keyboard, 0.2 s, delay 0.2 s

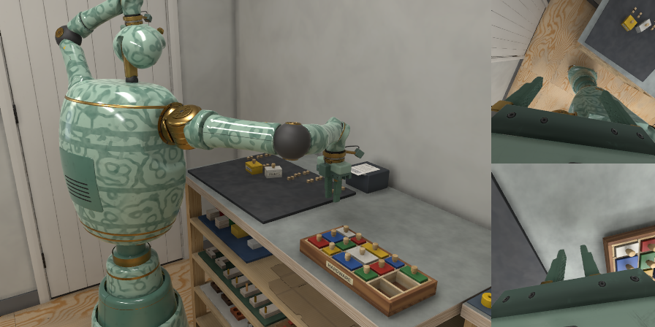R 268 578 1274, 2 100 -1, 48 -1 -88, 29. L -392 195 1668, 6 100 7, 77 0 -63, 110. Base. Camera 680, 0 34 94, 100 1 0

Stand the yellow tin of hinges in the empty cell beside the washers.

R> a21 w52
